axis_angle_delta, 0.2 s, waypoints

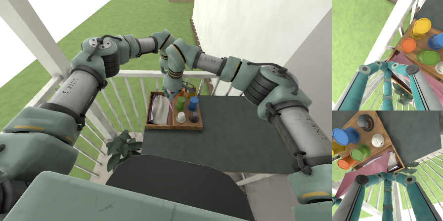R 531 82 257, 8 11 -99, -63 77 4, 0, tips 0 -10 145, 5 2 144, -5 3 144. L 748 126 256, 44 -3 -90, -31 -94 -12, 1, tips 0 9 145, 7 -3 144, -8 -5 145. Base. Head 12 52. Camera 98 15 708, 61 12 -79, 20 -98 0

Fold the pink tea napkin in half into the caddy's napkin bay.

right position: 0.3 1.1 -3.0; rotation: -0.07 -0.51 -0.86 0.5; thumb: 0.0 1.0 -0.6; index: -1.2 -0.6 -0.8; middle: 1.2 -0.7 -0.8
left position: -0.4 2.0 -3.0; rotation: 0.84 -0.31 -0.44 0.8; gripper: 0.0; thumb: 0.0 -1.1 -0.6; index: -1.3 0.7 -0.8; middle: 1.4 0.8 -0.9
base: 0.0 0.0 0.0
head: 0.1 0.0
